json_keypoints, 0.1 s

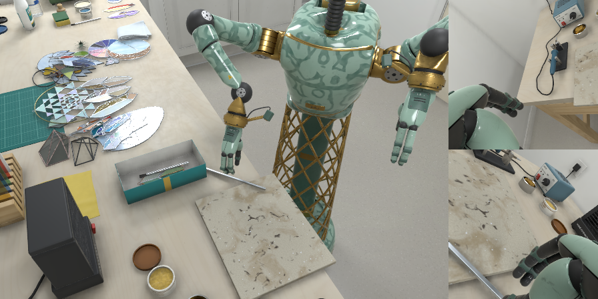R 411 -160 57, 2 9 -100, 99 -14 0, 21, tips 12 22 105, 18 56 105, 4 56 105. L 416 203 267, 0 0 -100, -100 0 0, 81, tips 13 10 103, 18 -89 104, 3 -89 105. Camera 1049 79 791, -66 -27 -70, -36 93 -3
{"right": {"points": [409.4, -170.7, 176.9, 391.1, -157.3, 57.3, 431.5, -163.1, 57.5], "thumb": [12.5, 22.5, 104.7], "index": [17.7, 55.8, 105.4], "middle": [3.8, 56.0, 105.3]}, "left": {"points": [416.3, 203.0, 386.5, 365.9, 203.1, 266.6, 466.5, 203.1, 266.5], "thumb": [12.7, 10.3, 103.3], "index": [17.8, -89.0, 104.3], "middle": [3.5, -89.5, 105.3]}}

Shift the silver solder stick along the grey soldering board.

{"right": {"points": [409.9, -171.6, 172.9, 391.5, -158.3, 53.3, 432.0, -164.0, 53.4], "thumb": [12.4, 22.4, 104.8], "index": [17.7, 54.9, 105.1], "middle": [3.8, 56.2, 105.4]}, "left": {"points": [416.2, 203.0, 386.6, 365.8, 203.0, 266.6, 466.4, 203.0, 266.5]}}
